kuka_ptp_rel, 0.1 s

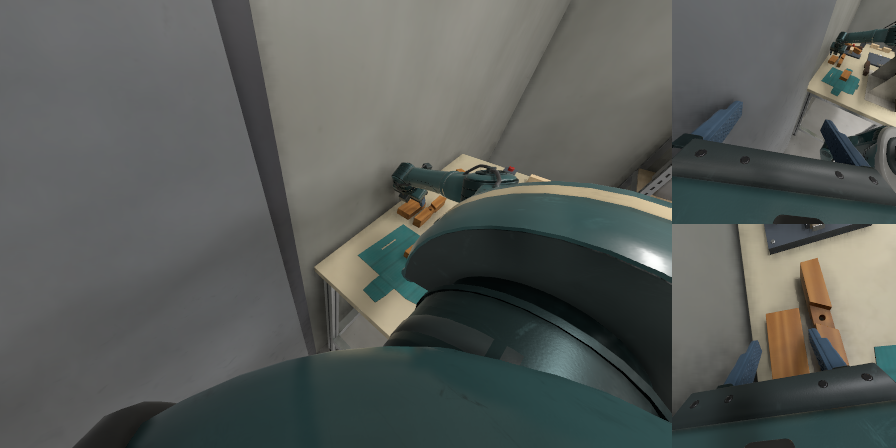R joints 42 65 -60 47 -136 57 86, 409 -751 62, 3 -61 -79, -100 -4 0, 67. L joints -1 51 39 136 -70 85 -27, 331 250 399, 44 -77 -47, -89 -44 -12, 110. Torso joints 472. Base. Head -42 44. Camera 90 -55 604, 54 -48 -69, -67 -74 0

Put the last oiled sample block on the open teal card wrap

R: PTP_REL {A1 0.36, A2 -2.47, A3 0.28, A4 -4.69, A5 0.91, A6 -1.75, A7 -1.86}
L: PTP_REL {A1 0.05, A2 0.07, A3 -0.13, A4 0.00, A5 -0.05, A6 -0.08, A7 0.04}
